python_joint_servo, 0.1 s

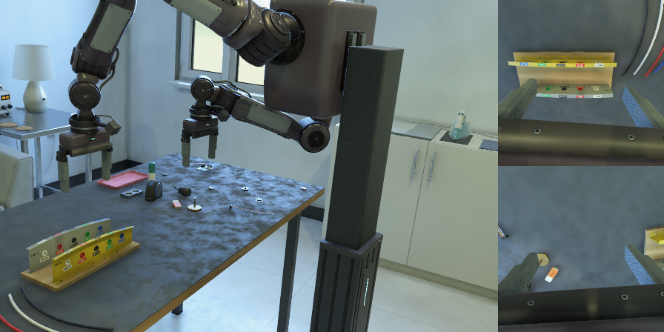R joints 7 -5 -43 105 3 -114 41, 372 50 239, 0 0 -100, 0 100 0, 110. L joints -38 124 1 107 -43 14 125, 403 437 254, 0 0 -100, 0 100 0, 110. Torso joints 915. Base. Camera -530 1195 667, 51 -81 -29, -83 -55 7
right.servo_j([0.125, -0.090, -0.749, 1.832, 0.050, -1.984, 0.707])
right.gripper.move(0.110)
left.servo_j([-0.670, 2.161, 0.024, 1.863, -0.757, 0.244, 2.187])
left.gripper.move(0.110)
torso.move(0.915)
base.move(0.000, 0.000, 0.000)

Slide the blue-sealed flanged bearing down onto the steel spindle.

right.servo_j([0.124, -0.089, -0.748, 1.834, 0.050, -1.984, 0.706])
left.servo_j([-0.669, 2.161, 0.025, 1.865, -0.758, 0.243, 2.188])
base.move(0.000, 0.011, 0.003)
